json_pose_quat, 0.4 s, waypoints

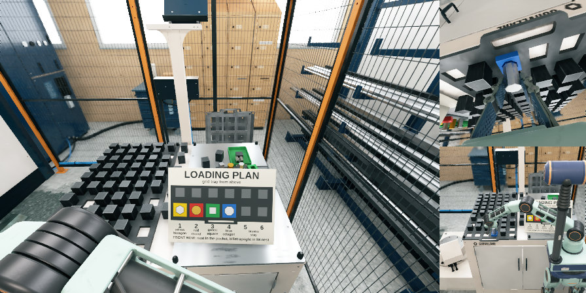R 379 595 73, 59 -3 -81, 3 100 -1, 34. Base. Camera 9 131 708, 84 -4 -54, -5 -100 0
{"arm": {"position": [0.379, 0.595, 0.073], "rotation": [0.309, 0.014, 0.951, -0.010], "gripper": 0.034}, "base": [0.000, 0.000, 0.000]}

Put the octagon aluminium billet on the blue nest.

{"arm": {"position": [0.378, 0.595, 0.064], "rotation": [0.310, 0.013, 0.950, -0.010], "gripper": 0.025}}
